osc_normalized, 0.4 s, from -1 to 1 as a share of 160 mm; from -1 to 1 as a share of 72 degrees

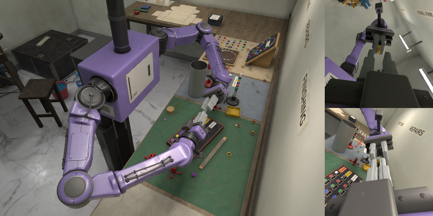R 420 -13 299, 0 100 -1, 71 1 71, 5. L 420 41 299, 0 -100 0, 70 0 71, 21. Base. Camera 563 -606 930, -34 62 -70, 88 47 -1

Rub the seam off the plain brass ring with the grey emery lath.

[0.000, 0.000, 0.000, 0.000, 0.000, 0.000, 1.00, 0.003, -0.119, -0.001, 0.000, 0.000, 0.000, 0.56, 0.000, 0.000, 0.000]
